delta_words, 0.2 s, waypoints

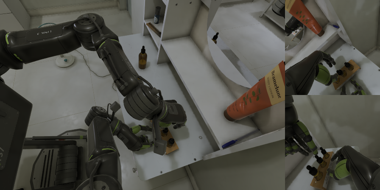R 61 550 146, 83 48 29, 34 0 -94, 15, tips 15 26 124, 15 68 125, 6 43 74, -9 40 65, -21 39 60. L 114 479 162, 0 100 1, -97 0 -23, 29, tips 15 -25 124, 24 -69 125, 6 -69 125, -10 -40 66, -21 -39 59. Base. Camera 594, 4 86 51, 100 -4 0

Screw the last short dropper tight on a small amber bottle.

R open 1t500500500i500500500m500500500r500500500l500500499 L right 0 close 1t500500500i500500500m500501500r500500500l500500500 B500500500
